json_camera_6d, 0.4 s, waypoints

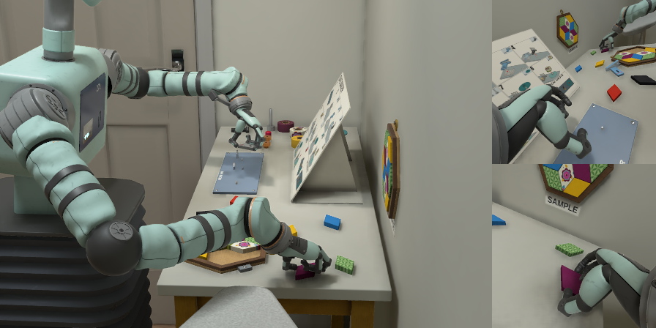R 124 218 1465, 9 70 71, 98 4 -17, 21, tips 13 15 90, 14 61 91, 6 36 61. L -3 -37 1923, -22 98 -3, -83 -17 53, 31, tips 13 -9 91, 13 -69 91, 5 -37 62. Base. Camera 705, -2 -94 -34
{"right": {"position": [0.124, 0.218, 1.465], "rotation": [0.150, -0.713, 0.685, 0.984, 0.043, -0.171], "gripper": 0.021, "thumb": [0.013, 0.015, 0.090], "index": [0.014, 0.061, 0.091], "middle": [0.006, 0.036, 0.061]}, "left": {"position": [-0.003, -0.037, 1.923], "rotation": [-0.516, -0.138, -0.846, -0.829, -0.170, 0.533], "gripper": 0.031, "thumb": [0.013, -0.009, 0.091], "index": [0.013, -0.069, 0.091], "middle": [0.005, -0.037, 0.062]}, "base": [0.000, 0.000, 0.000]}

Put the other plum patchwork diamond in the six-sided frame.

{"right": {"position": [0.121, 0.201, 1.460], "rotation": [0.150, -0.713, 0.685, 0.984, 0.043, -0.171], "gripper": 0.005, "thumb": [0.014, 0.020, 0.089], "index": [0.015, 0.056, 0.090], "middle": [0.006, 0.036, 0.057]}, "left": {"position": [-0.003, -0.037, 1.923], "rotation": [-0.516, -0.137, -0.846, -0.829, -0.170, 0.533], "gripper": 0.031, "thumb": [0.013, -0.009, 0.091], "index": [0.013, -0.069, 0.091], "middle": [0.005, -0.037, 0.062]}, "base": [0.000, 0.000, 0.000]}
